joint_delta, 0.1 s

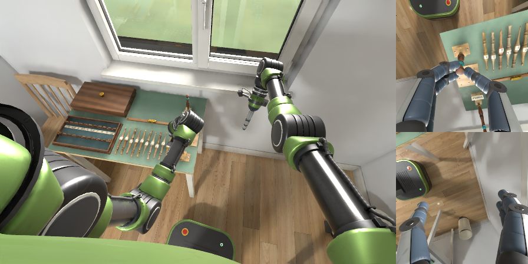R joints -13 55 26 14 -113 23, 680 -56 287, 9 1 -100, 99 -14 9, 126, tips 0 -75 146, 12 74 147, -12 74 147. L joints -8 2 95 -40 -94 -96, 488 232 194, 0 0 -100, 19 98 0, 7, tips 0 12 145, 12 -12 146, -12 -13 146. Torso joints 825. Camera 100 21 1034, 48 15 -86, 29 -96 0

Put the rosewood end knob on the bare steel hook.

L500500499500501501493t500495498i500505498m500505498
